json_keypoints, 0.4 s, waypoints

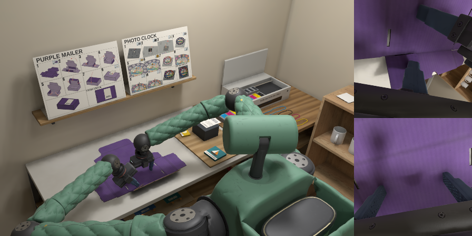R 767 -1 16, 10 0 -99, 0 -100 0, 110. L 681 75 43, -9 -57 -81, 0 -82 58, 0. Base. Camera -456 706 1285, 67 -50 -55, -58 -81 4
{"right": {"points": [754.3, -1.0, 135.0, 766.9, 63.7, 15.5, 766.9, -66.0, 15.7]}, "left": {"points": [692.3, 143.5, 140.2, 681.3, 66.4, 48.3, 681.3, 82.8, 36.8]}, "base": [0.0, 0.0, 0.000]}

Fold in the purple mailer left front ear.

{"right": {"points": [754.9, -1.3, 125.1, 767.2, 62.2, 5.0, 767.1, -67.7, 6.5]}, "left": {"points": [693.0, 156.0, 145.5, 690.0, 78.5, 53.4, 690.1, 95.1, 41.7]}, "base": [-0.1, -0.1, -0.001]}
